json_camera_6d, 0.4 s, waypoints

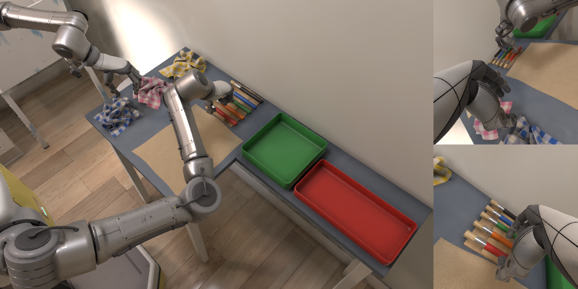R 11 -138 1200, 7 55 83, 72 -61 34, 24, tips 15 22 123, 17 77 124, 7 47 80, -11 44 72. L -307 -180 1135, 10 64 76, -97 24 -8, 44, tips 14 -21 134, 25 -81 136, 6 -81 136, -11 -81 131. Base. Camera 968, -7 -56 -83
{"right": {"position": [0.011, -0.138, 1.200], "rotation": [-0.692, -0.571, 0.442, 0.718, -0.606, 0.342], "gripper": 0.024, "thumb": [0.015, 0.022, 0.123], "index": [0.017, 0.077, 0.124], "middle": [0.007, 0.047, 0.080], "ring": [-0.011, 0.044, 0.072]}, "left": {"position": [-0.307, -0.180, 1.135], "rotation": [0.229, 0.728, -0.646, -0.968, 0.238, -0.075], "gripper": 0.044, "thumb": [0.014, -0.021, 0.134], "index": [0.025, -0.081, 0.136], "middle": [0.006, -0.081, 0.136], "ring": [-0.011, -0.081, 0.131]}, "base": [0.000, 0.000, 0.000]}

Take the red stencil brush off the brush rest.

{"right": {"position": [0.012, -0.138, 1.200], "rotation": [-0.692, -0.571, 0.442, 0.718, -0.606, 0.341], "gripper": 0.015, "thumb": [0.016, 0.027, 0.123], "index": [0.018, 0.070, 0.123], "middle": [0.007, 0.047, 0.080], "ring": [-0.011, 0.044, 0.072]}, "left": {"position": [-0.307, -0.180, 1.135], "rotation": [0.229, 0.728, -0.646, -0.968, 0.238, -0.075], "gripper": 0.044, "thumb": [0.014, -0.020, 0.134], "index": [0.025, -0.081, 0.136], "middle": [0.006, -0.081, 0.136], "ring": [-0.011, -0.081, 0.131]}, "base": [0.000, 0.000, 0.000]}
